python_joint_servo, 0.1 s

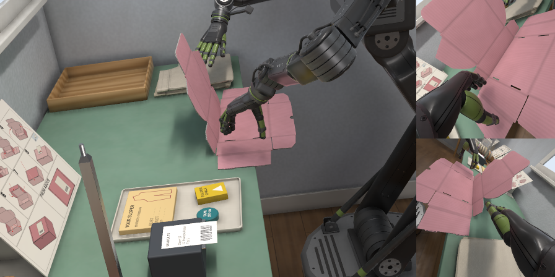R joints 20 60 -25 86 102 -64 -66, 450 -338 870, 6 12 -99, 43 89 13, 28, tips 56 104 74, 26 141 100, 5 153 102, -17 145 97, -40 123 85. L joints 71 57 -110 122 21 -39 64, 393 144 844, 3 -5 -100, -83 56 -5, 83, tips 15 2 125, 21 -96 126, 4 -96 125, -12 -97 121, -28 -96 107. Torso joints 470. Base. Camera 416 1632 1598, 5 -89 -46, -99 1 -14
right.servo_j([0.351, 1.042, -0.433, 1.508, 1.774, -1.116, -1.152])
right.gripper.move(0.028)
right.move_thumb(0.056, 0.104, 0.074)
right.move_index(0.026, 0.141, 0.100)
right.move_middle(0.005, 0.153, 0.102)
right.move_ring(-0.017, 0.145, 0.097)
right.move_little(-0.040, 0.123, 0.085)
left.servo_j([1.235, 0.995, -1.922, 2.130, 0.374, -0.680, 1.120])
left.gripper.move(0.083)
left.move_thumb(0.015, 0.002, 0.125)
left.move_index(0.021, -0.096, 0.126)
left.move_middle(0.004, -0.096, 0.125)
left.move_ring(-0.012, -0.097, 0.121)
left.move_little(-0.028, -0.096, 0.107)
torso.move(0.470)
base.move(0.000, 0.000, 0.000)

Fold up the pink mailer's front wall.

right.servo_j([0.086, 1.166, -0.335, 1.680, 1.877, -0.978, -1.190])
right.move_index(0.027, 0.144, 0.096)
right.move_ring(-0.017, 0.144, 0.097)
left.servo_j([1.283, 0.933, -1.964, 2.121, 0.393, -0.675, 1.009])
left.move_thumb(0.015, 0.001, 0.125)
left.move_index(0.021, -0.096, 0.125)
left.move_ring(-0.013, -0.096, 0.121)
left.move_little(-0.028, -0.097, 0.106)
